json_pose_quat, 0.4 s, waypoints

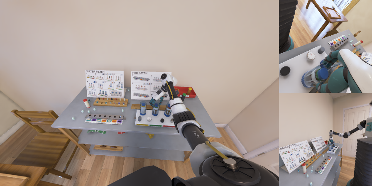R 507 -365 153, 0 0 -100, 1 100 0, 52, tips 15 13 125, 24 80 126, 6 79 126, -11 43 56, -22 42 51. Base. Head -22 40. Camera 72 -38 723, 71 -29 -65, -38 -93 0
{"arm": {"position": [0.507, -0.365, 0.153], "rotation": [0.002, 0.004, 1.000, 0.000], "gripper": 0.052, "thumb": [0.015, 0.013, 0.125], "index": [0.024, 0.080, 0.126], "middle": [0.006, 0.079, 0.126], "ring": [-0.011, 0.043, 0.056], "little": [-0.022, 0.042, 0.051]}, "base": [0.000, 0.000, 0.000], "head": [-0.386, 0.698]}

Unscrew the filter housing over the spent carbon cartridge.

{"arm": {"position": [0.507, -0.365, 0.152], "rotation": [0.002, 0.196, 0.981, -0.001], "gripper": 0.065, "thumb": [0.015, 0.007, 0.124], "index": [0.024, 0.086, 0.125], "middle": [0.006, 0.087, 0.125], "ring": [-0.010, 0.040, 0.061], "little": [-0.022, 0.040, 0.055]}, "head": [-0.387, 0.698]}
